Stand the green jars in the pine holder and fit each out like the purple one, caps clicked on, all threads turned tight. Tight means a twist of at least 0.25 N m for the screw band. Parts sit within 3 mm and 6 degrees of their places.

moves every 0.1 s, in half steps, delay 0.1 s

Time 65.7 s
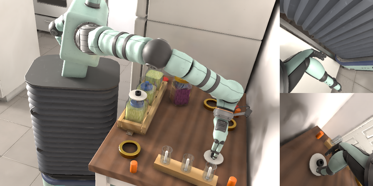C533 R578667423500600500461500408026t513513605i513566606m506537562e520590446 L448752625500600500432500573081t513510603i518411604m503411605e392650636

R497510501t500504500i500494500
Rt500504500i500494500
Rt500504500i500493500
Rt500505500i500493500
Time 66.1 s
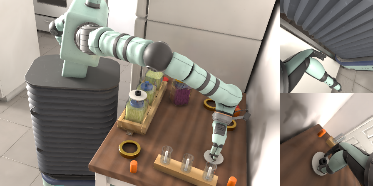C533 R578670423500600500461500408019t513518605i513561606m506537562e521592446 L448752625500600500432500573081t513510603i518411604m503411605e392650636

Rt500505500i500493500
Rt500505500i500493500
Rt500500499i501492500
Rt500504499i501494498
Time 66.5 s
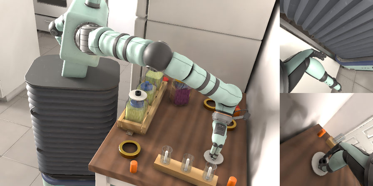C533 R578670423500600500461500408011t513522605i513554606m506537562e521592446 L448752625500600500432500573081t513510603i518411604m503411605e392650636

Rt500509497i501491496m500500498
R497494501t501514496i501490495m500500497
R496476505
R488458512501502498500t502513497i502489497m500500497
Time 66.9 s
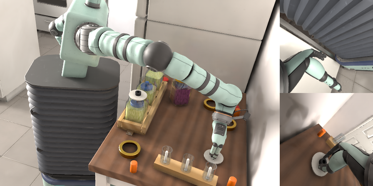C533 R578670423500600500461500408009t512522604i513551605m506537561e520592446 L448752625500600500432500573081t513510603i518411604m503411605e392650636

R466446540500508500500t502511498m500500497
R444442568500516500500
R431444582500518500500
R426448589501518503500t501512497m500500497
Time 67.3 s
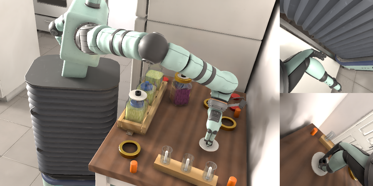C533 R573661430500600500457500410009t513523604i513552606m506537558e515583443 L448752625500600500432500573081t513510603i518411604m503411605e392650636

R425448592501520503500
R425450592501522503500
R423450591501520503500m500500498
R423448591501520503500
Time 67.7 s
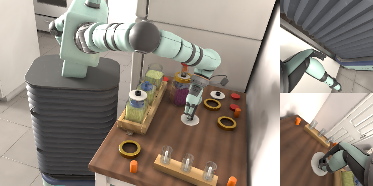C533 R555649451501600500443500418009t513523605i513552606m506537555e508575441 L448752625500600500432500573081t513510603i518411604m503411605e392650636

R425448592502520501500
R425450592501520503500
R422456593501520503500
R422464593501520503500
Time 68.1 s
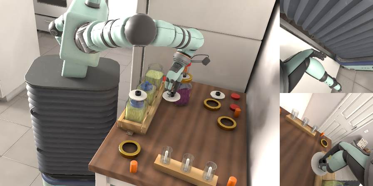C533 R541639469501600500433501425009t513523605i513552606m506537553e506570442 L448752625500600500432500573081t513510603i518411604m503411605e392650636

R427480587501520503500
R435494577501518503500
R452500558501514503500
R469504537503508503500
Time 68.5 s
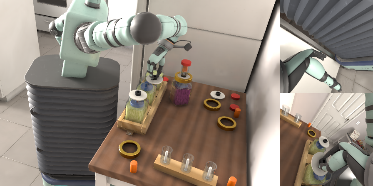C533 R523634490501600499423500437009t513523605i513552606m506537553e510570445 L448752625500600500432500573081t513510603i518411604m503411605e392650636

R482502518504504502500
R493498506502502501500
hold
hold
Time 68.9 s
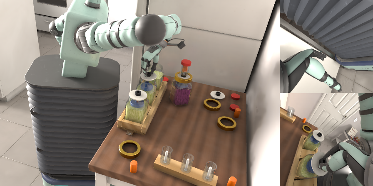C533 R519634495500600500420500440009t513523605i513552606m506537553e513572447 L448752625500600500432500573081t513510603i518411604m503411605e392650636

R496500498
R496504498
R496512498e502500501
R498520499
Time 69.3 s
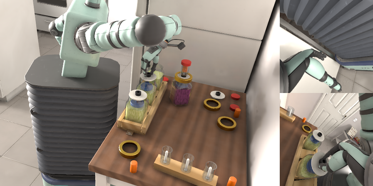C533 R519635495500600500420500440009t513523605i513552606m506537553e513572447 L448752625500600500432500573081t513510603i518411604m503411605e392650636

R498514499
hold
hold
Rt501506499i501494498
R498496499t500499500i500499500
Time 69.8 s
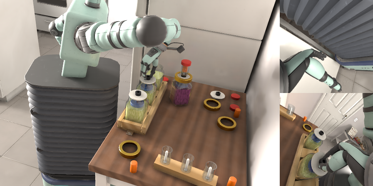C533 R519638495500600500420500440009t513523605i513551606m506537553e514573447 L448752625500600500432500573081t513510603i518411604m503411605e392650636

Ri500501500
Rt500499500i500502500
R498494499t500498500i500502500
R498490499t500497500i500503500
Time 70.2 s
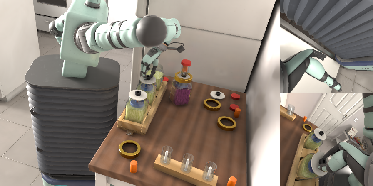C533 R519638495500600500420500440012t513521605i513553606m506537553e514573447 L448752625500600500432500573081t513510603i518411604m503411605e392650636

R499476502t500492500i500510500m500499503
R500464504500496500500t500491500i499512500m500500505
R508464512500484500500t500494500
R518470520500470500500t500498499m499500505
